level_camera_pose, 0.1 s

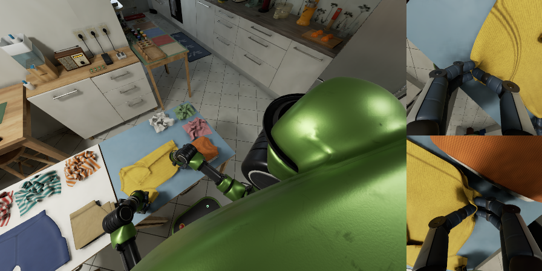R -139 803 288, 0 100 0, 93 0 -37, 0, tips 0 -5 140, 12 8 143, -12 9 144. L -301 801 76, 1 100 0, 8 0 100, 0, tips 0 5 140, 12 -7 143, -12 -8 143. Base. Camera 1637, 0 85 53, 100 0 0
R465701322500600500593500463000t500500500i500500500m500500500 L425700269501600500508500600000t500500500i500500500m500500500 B500500500

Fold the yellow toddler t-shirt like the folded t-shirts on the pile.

R464701322t500510496i500490496m500490496 L425700270t500495498i500506498m500506497
